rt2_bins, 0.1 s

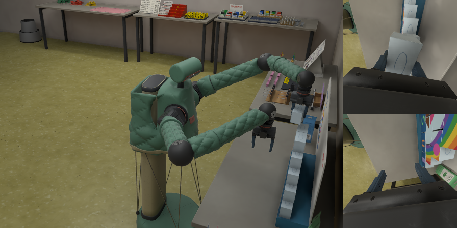R 625 -363 349, 0 0 -100, 100 -7 0, 80. L 784 -131 460, -1 1 -100, 98 -21 -1, 55. Base. Camera 679 -1992 1334, -29 84 -46, 94 33 1

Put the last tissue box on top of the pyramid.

0 128 128 128 128 128 128 71 134 116 127 127 127 134 131 128 128 128
